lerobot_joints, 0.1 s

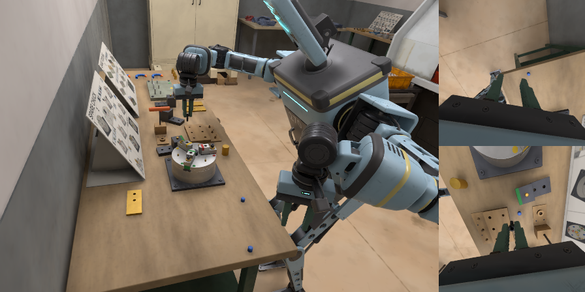R joints 120 47 -82 106 93 -99 -34, 501 -233 143, 0 -1 -100, 100 5 0, 12. L joints 133 85 -87 120 -80 104 -83, 383 428 182, -1 0 -100, 87 -49 0, 36. Torso joints 382. Base. Camera 714 813 661, -28 -80 -53, -96 28 8
{"right_j1.pos": 120.4, "right_j2.pos": 47.1, "right_j3.pos": -81.9, "right_j4.pos": 105.5, "right_j5.pos": 93.1, "right_j6.pos": -98.8, "right_j7.pos": -34.2, "right_grip.pos": 11, "left_j1.pos": 133.2, "left_j2.pos": 84.5, "left_j3.pos": -87.0, "left_j4.pos": 119.6, "left_j5.pos": -79.8, "left_j6.pos": 104.5, "left_j7.pos": -83.2, "left_grip.pos": 33, "t1.pos": 381.8, "forward.pos": 0.0, "left.pos": 0.0, "turn_left.pos": 0.0}

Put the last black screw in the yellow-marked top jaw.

{"right_j1.pos": 122.1, "right_j2.pos": 37.8, "right_j3.pos": -81.9, "right_j4.pos": 99.9, "right_j5.pos": 93.8, "right_j6.pos": -99.6, "right_j7.pos": -39.9, "right_grip.pos": 8, "left_j1.pos": 133.3, "left_j2.pos": 84.5, "left_j3.pos": -86.9, "left_j4.pos": 119.6, "left_j5.pos": -79.7, "left_j6.pos": 104.6, "left_j7.pos": -83.2, "left_grip.pos": 33, "t1.pos": 380.8, "forward.pos": 0.0, "left.pos": 0.0, "turn_left.pos": 0.0}
